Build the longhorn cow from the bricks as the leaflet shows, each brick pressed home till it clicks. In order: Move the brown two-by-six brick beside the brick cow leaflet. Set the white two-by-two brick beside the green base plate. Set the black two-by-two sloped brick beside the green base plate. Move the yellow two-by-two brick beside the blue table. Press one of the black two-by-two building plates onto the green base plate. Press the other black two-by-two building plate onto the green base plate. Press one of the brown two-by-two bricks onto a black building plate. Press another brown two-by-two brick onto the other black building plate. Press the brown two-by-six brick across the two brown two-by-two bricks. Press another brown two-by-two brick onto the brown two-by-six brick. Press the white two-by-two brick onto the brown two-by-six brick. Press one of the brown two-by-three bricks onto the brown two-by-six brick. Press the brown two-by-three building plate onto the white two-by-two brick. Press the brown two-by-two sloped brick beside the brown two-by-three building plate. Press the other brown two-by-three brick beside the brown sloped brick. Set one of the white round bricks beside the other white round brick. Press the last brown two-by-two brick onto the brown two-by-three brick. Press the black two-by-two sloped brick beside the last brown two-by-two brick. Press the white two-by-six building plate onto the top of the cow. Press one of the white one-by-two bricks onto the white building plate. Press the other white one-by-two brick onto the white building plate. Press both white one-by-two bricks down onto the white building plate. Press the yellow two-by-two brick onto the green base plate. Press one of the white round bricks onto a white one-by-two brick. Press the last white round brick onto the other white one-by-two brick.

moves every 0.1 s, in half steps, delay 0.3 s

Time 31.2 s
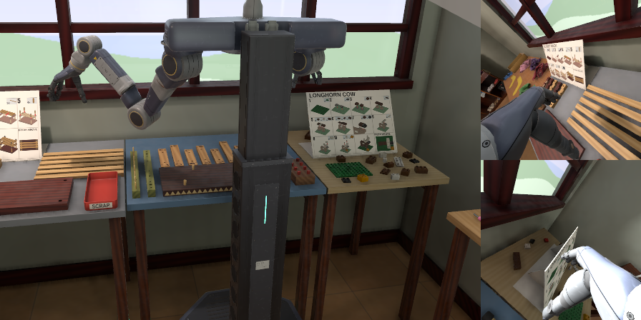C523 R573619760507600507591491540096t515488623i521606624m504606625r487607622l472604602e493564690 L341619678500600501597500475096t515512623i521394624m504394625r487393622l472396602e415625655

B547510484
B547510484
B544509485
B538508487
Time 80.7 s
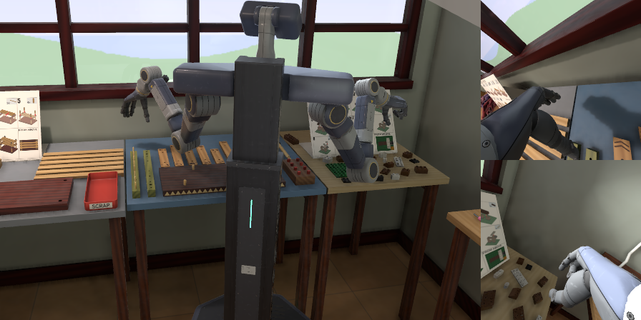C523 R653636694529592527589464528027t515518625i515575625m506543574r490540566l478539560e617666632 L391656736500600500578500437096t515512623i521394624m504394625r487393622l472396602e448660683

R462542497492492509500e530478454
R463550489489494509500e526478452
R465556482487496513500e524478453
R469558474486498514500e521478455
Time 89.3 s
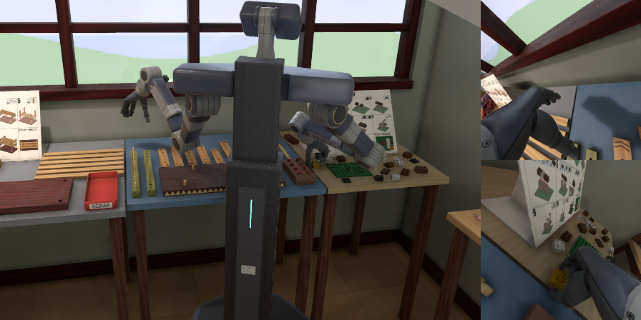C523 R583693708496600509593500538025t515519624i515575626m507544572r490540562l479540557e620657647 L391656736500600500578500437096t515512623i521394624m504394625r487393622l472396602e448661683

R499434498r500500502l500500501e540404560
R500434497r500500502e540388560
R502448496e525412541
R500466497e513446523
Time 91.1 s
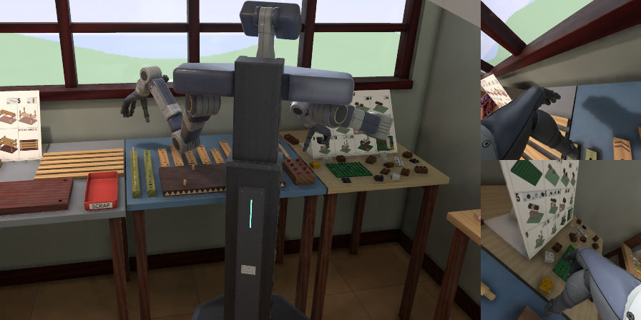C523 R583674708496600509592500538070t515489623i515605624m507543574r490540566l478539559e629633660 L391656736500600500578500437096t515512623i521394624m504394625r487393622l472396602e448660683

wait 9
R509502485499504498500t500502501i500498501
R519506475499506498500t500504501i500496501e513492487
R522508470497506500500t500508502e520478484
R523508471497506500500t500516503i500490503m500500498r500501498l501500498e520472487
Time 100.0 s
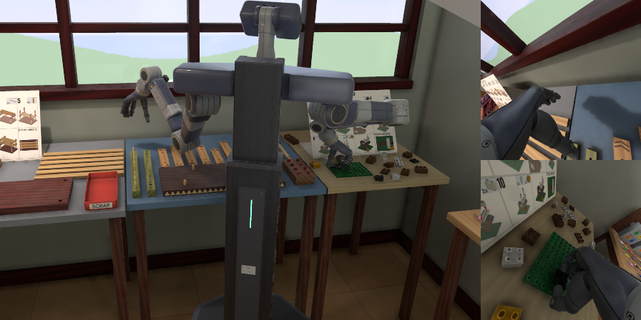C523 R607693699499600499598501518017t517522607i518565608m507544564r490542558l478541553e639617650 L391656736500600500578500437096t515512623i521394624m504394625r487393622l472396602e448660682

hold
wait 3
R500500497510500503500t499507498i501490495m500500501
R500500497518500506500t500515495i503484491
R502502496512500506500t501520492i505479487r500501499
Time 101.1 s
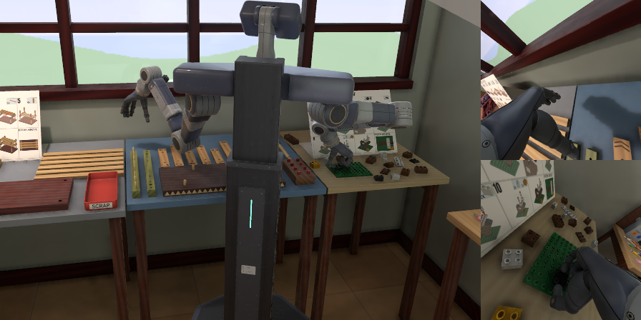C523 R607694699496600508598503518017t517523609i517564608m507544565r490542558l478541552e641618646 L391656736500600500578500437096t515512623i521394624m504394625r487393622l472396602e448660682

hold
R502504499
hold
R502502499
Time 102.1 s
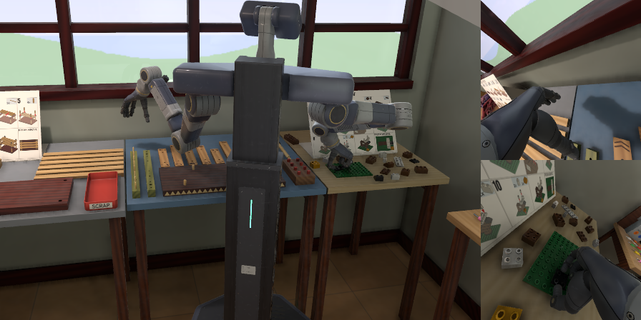C523 R607695699496600508598503518017t517523609i517564608m507545563r490543556l478542551e641619646 L391656736500600500578500437096t515512623i521394624m504394625r487393622l472396602e448660682

Rt499499499i499506500m500499505r500500503l501498504
Rt500501498i499505499m500498507r500499504l500499503
Rt500502498m500498507r500498507l501498506
Rt500502499m500500506l500500503
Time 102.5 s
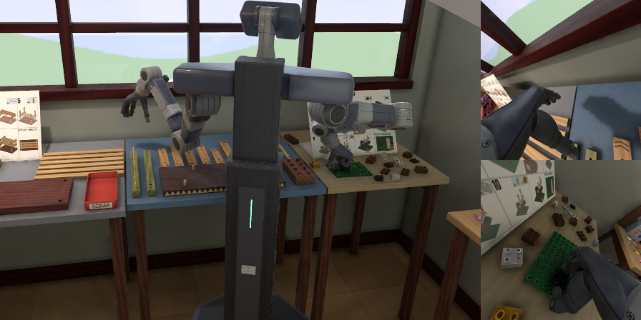C523 R607695699496600507598503518024t517518609i517570608m507545564r490542557l478541552e641619646 L391656736500600500578500437096t515512623i521394624m504394625r487393622l472396602e448660682

R500498500t500501499i500499500m500500505r500499506l501499505
R500488500t500504499i500497499m500500502r500500502l501500502
R500480497i500497500m500500501r500500502l501500502e499484506
R499486496499500498500t500504499i500497499e499486508
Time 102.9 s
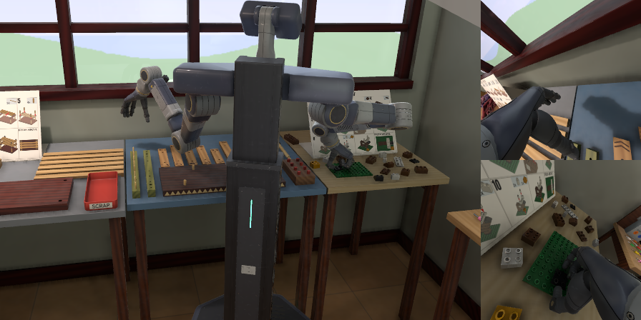C523 R607695699496600507598503518023t517520607i517573607m507544573r490540564l478540557e641619646 L391656736500600500578500437096t515512623i521394624m504394625r487393622l472396602e448660682

R499496498496500498500t500509498i501492498m500500497r500500498l500500498e497496510
R499500498496500498500t500502501i500497501m500500501r500500501l500500501e496502508
R499500498496498498500t500501501i500497501r500500501l500500501
R499500498496498498500t501500501i500499501
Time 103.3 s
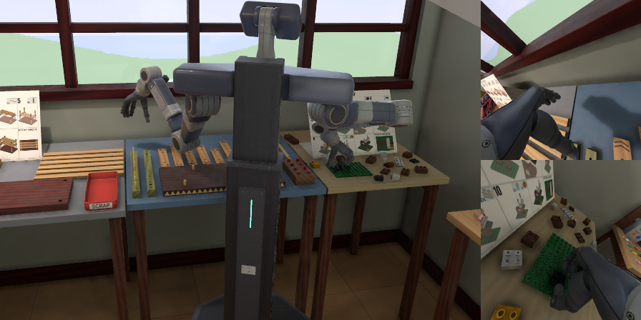C523 R607692699496600506598502518015t517526605i517568606m507543573r490540565l479539559e641617647 L391656736500600500578500437096t515512623i521394624m504394625r487393622l472396602e448661683

R500500497496498498500t501502500i501495500
R500498497496498498500t501504500
R499498498498498497500t500504500i500496500
R499500498498500497500i500497500
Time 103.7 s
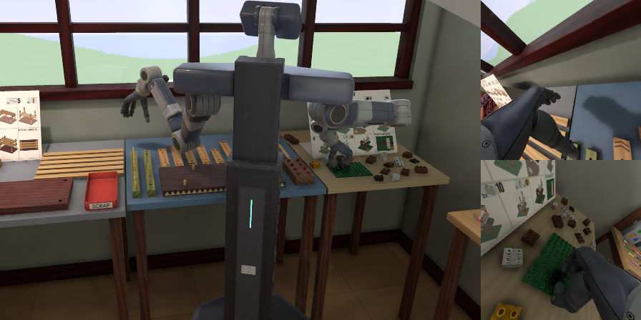C523 R607693699498600503598502519010t517529606i518564607m507543574r490540566l479539560e640617649 L391656736500600500578500437096t515512623i521394624m504394625r487393622l472396602e448660682

R498500497496500498500t500503500
Rt500503500
Rt500499500i500499500
Rt500504498i501494498m500500498r500500498l500500498
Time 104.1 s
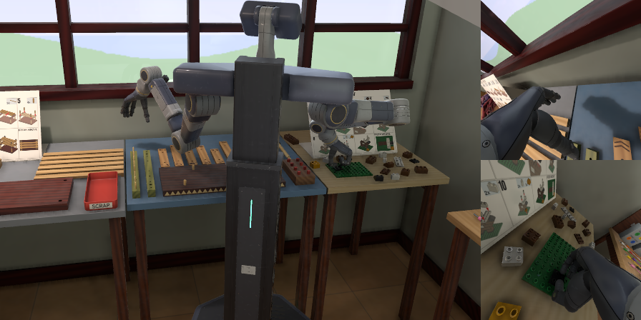C523 R607693699500600500598500520004t518533606i518560608m507543575r490540566l479539560e640617650 L391656736500600500578500437096t515512623i521394624m504394625r487393622l472396602e448660682

R502500499t500500499i500499499m499500500r500500499l500499500
Rt501505498i501495498m500500498r500500498l500500499
R500502497t500500501i500503501m500500501r500500501l500500501
R500506497
R502510499i499503502
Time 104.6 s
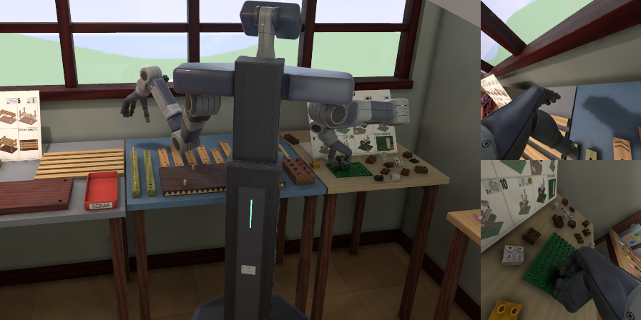C523 R607693699500600500598500520000t518535605i519557606m506543574r490540565l478539559e640617650 L391656736500600500578500437096t515512623i521394624m504394625r487393622l472396602e448660682

R502510499l501500500
R500512497
R500516497499500498500t500499501i499502502
R500516497
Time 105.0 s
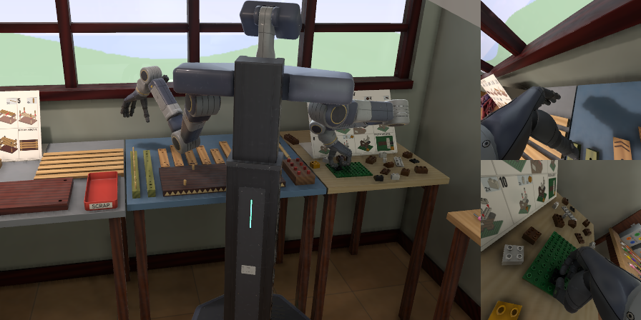C523 R607694699500600500598500520000t518536606i519557606m506543574r490540566l478539560e639618650 L391656736500600500578500437096t515512623i521394624m504394625r487393622l472396602e448660682

R499518496i499503503
R500520497
Rt500498503i499503504
Rt500500501i499501502
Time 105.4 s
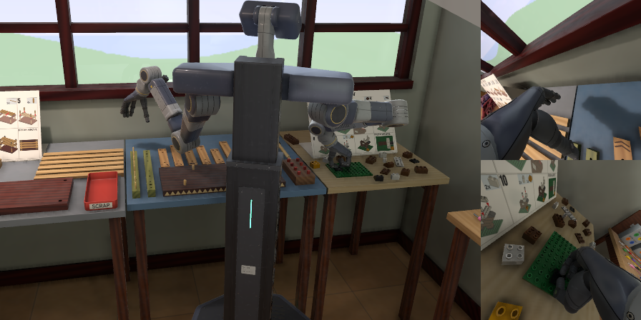C523 R607695699501600500598499520000t517536605i519557606m506543574r490540566l479539559e639618651 L391656736500600500578500437096t515512623i521394624m504394625r487393622l472396602e448660682

Rt501503500i500499501m500500498r500500498l500500498
Rt501504499i501497500m500500497r500500497
R498518497t501504500i500497500m500500497r500500497l501500497
Rm500500497r500500497
Rm500500497r500500497l501501498
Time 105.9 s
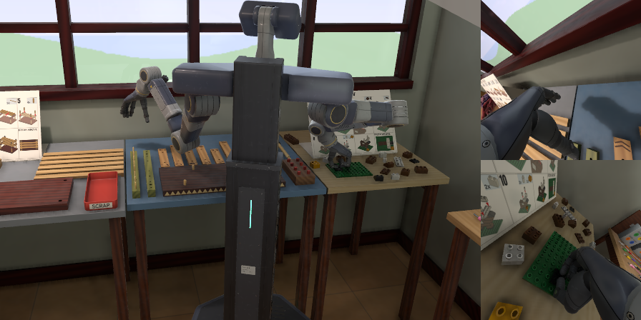C523 R607695699501600500598499519000t517538604i519557605m507543573r490540565l479539558e639619651 L391656736500600500578500437096t515512623i521394624m504394625r487393622l472396602e448660682

R496512498i500500503l500500498
R496506498t499498502i499502503m499500500r499500500l501500500
R496496498t499494503i499505504m500500502r500500502l500500502
R499480498t499492503i498507504m500501504r500500504l500500502e503486500
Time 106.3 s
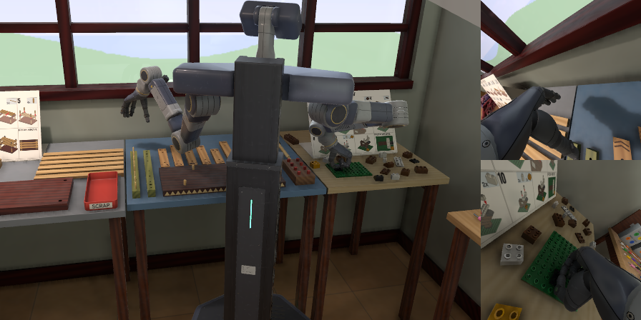C523 R607695699501600500598499519000t518541603i519554603m507543569r490540561l479540555e639619651 L391656736500600500578500437096t515512623i521394624m504394625r487393622l472396602e448660683

R504468499t500492502i499507503r500501503l500500502e506474498
R521472504500498500500t500495501m500500502r500500502l500500502
R540484512500496500500t500496500i500503500m500500502r500500502
R565492520501494502500t500498500l500500502
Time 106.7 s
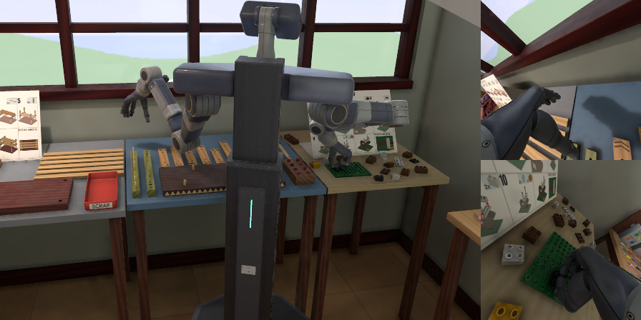C523 R607693699501600500598500520002t518535606i518560607m506544572r490540564l479540557e640616650 L391656736500600500578500437096t515512623i521394624m504394625r487393622l472396602e448660683

R585494527501494502500t500497500i499503500m500500501e519472457
R598494530500494500500e516474459
R602494532500492500500t499496500i499504500e511478466
R602494532502492499500e509482470
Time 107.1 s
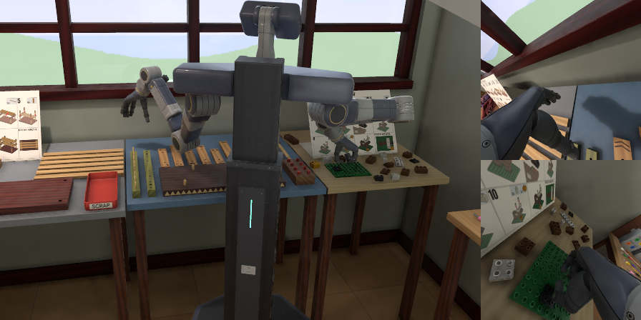C523 R618689702500600500597500523009t518530606i518564607m506544574r490540566l479539559e643611643 L391656736500600500578500437096t515512623i521394624m504394625r487393622l472396602e448660683

R602494532502492499500t500496500i500504500e507488477
R603494533502492499500i500502500e505496483
R603494533502492499500t500496500i500503500e502500493
R604494532502492499500e500502500
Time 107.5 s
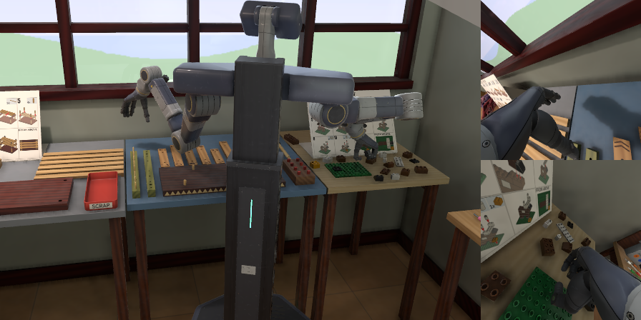C523 R641688710500600499596500528014t517526606i517568607m506544574r490540566l479539560e646607636 L391656736500600500578500437096t515512623i521394624m504394625r487393622l472396602e448660683

R603494533500492500500t499496500i499504500e497510510
R600494533500492500500e495512517
R600494533502492499500t499497500i499504500e493516526
R597494533502492499500e489522531
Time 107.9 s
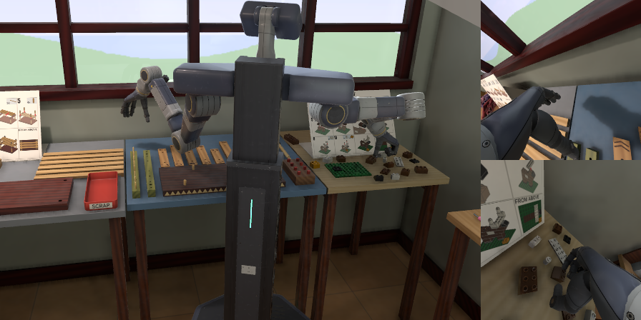C523 R665687717500600499594500534020t517522606i517571608m506544574r490540566l479539560e646607635 L391656736500600500578500437096t515512623i521394624m504394625r487393622l472396602e448661683

R592496532502492499500t500497500i500502500e485530542
R577502526502494499500e482532545
R557510521502496499500e480534549
R533520512500496500500e480530536
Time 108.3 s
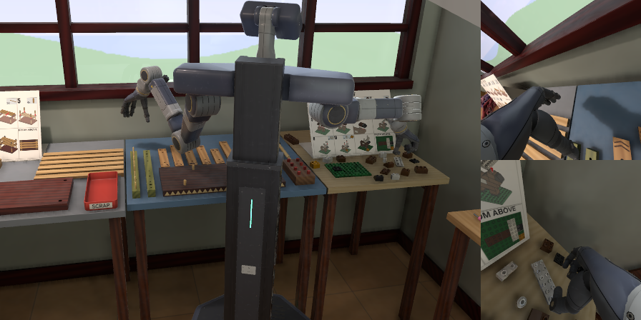C523 R687686725500600500592500540026t516519606i516575608m506544574r490540566l479539560e644611642 L392656736500600500578500437096t515512623i521394624m504394625r487393622l472396602e448660683

R511524504e486520524
R500516500
hold
R497500500
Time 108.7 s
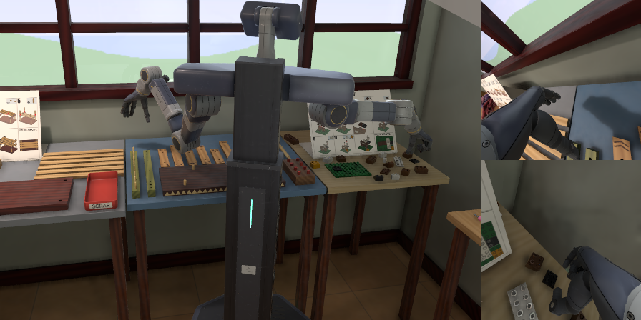C523 R699689729500600500590500543027t516517606i516576608m506544574r490540566l479539560e640617649 L392656736500600500578500437096t515512623i521394624m504394625r487393622l472396602e448660683

hold
hold
hold
hold
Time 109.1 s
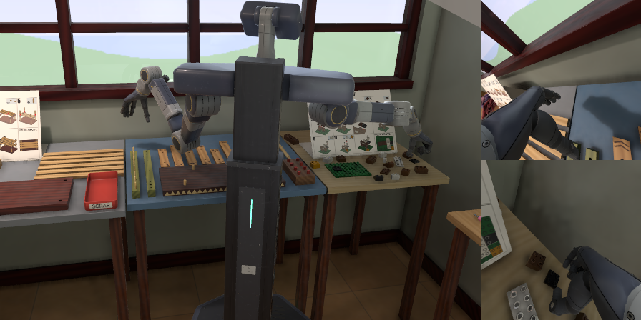C523 R699690729500600500590500543027t516517606i516576608m506544574r490540566l479539560e640618650 L392656736500600500578500437096t515512623i521394624m504394625r487393622l472396602e448660683

hold
hold
R498496497
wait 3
R497512500
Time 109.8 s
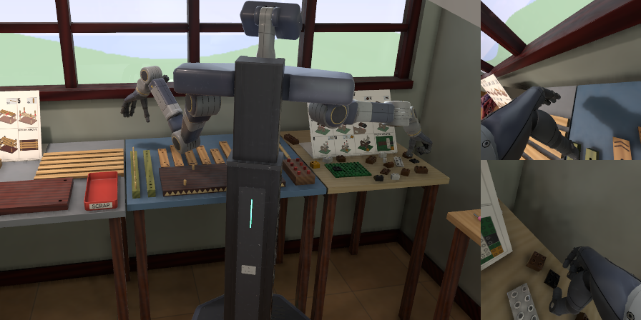C523 R699690729500600500590500543027t516517606i516576608m506544574r490540566l479539560e640617649 L392656736500600500578500437096t515512623i521394624m504394625r487393622l472396602e448660683

R497524502503502500500
R498526501
R499524498
R499520498
R499516498
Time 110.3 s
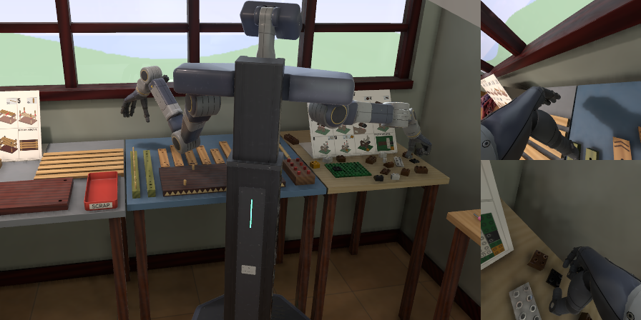C523 R698694730500600501591500542027t516517606i516576608m506544574r490540566l479539560e639620651 L391656736500600500578500437096t515512623i521394624m504394625r487393622l472396602e448660683

R499510498
hold
hold
Rt500504500i500496500
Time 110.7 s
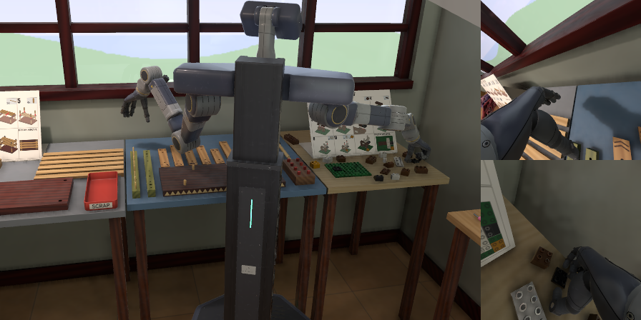C523 R698698730500600501591500542027t516517606i516576607m506544574r490540566l479539560e637623652 L391656736500600500578500437096t515512623i521394624m504394625r487393622l472396602e448660683

Rt500505500
Ri500495500
Ri501496501
Rt501502500i501496501
